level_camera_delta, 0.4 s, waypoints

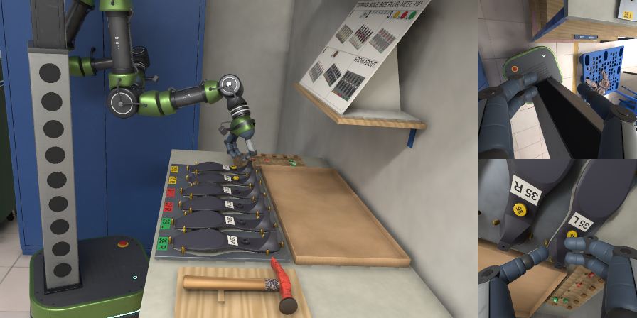R 43 454 1280, 1 99 10, -64 -7 77, 20, tips 0 -20 130, 12 18 131, -12 18 131. L -361 389 1601, 15 91 -39, -4 -39 -92, 58, tips 0 39 146, 12 -37 147, -12 -37 147. Base. Camera 1321, 3 33 94, 100 -9 0

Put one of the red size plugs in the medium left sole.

R538501616526443495499t500500500i500500500m500500500 L500500500500500500499t500500500i500499500m500500500 B500500500
